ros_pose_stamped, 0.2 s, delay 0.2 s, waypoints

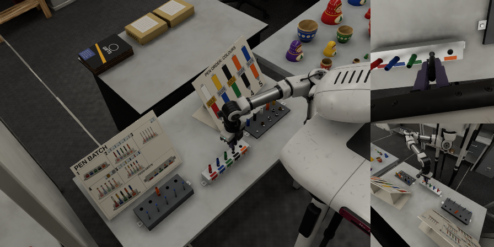R 591 6 115, 0 0 -100, 8 -100 0, 13. Base. Camera -41 640 1362, 54 -35 -77, -66 -74 -13
pose: {position: {x: 0.5911, y: 0.0065, z: 0.1146}, orientation: {x: 0.999, y: 0.042, z: 0.001, w: 0.002}}
gripper: {position: 0.0129}
base: {forward: 0.0000, left: 0.0000, turn_left: 0.000}

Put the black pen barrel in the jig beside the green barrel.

pose: {position: {x: 0.5911, y: 0.0065, z: 0.0766}, orientation: {x: 0.999, y: 0.042, z: 0.002, w: 0.002}}
gripper: {position: 0.0000}
base: {forward: -0.0003, left: -0.0003, turn_left: 0.000}
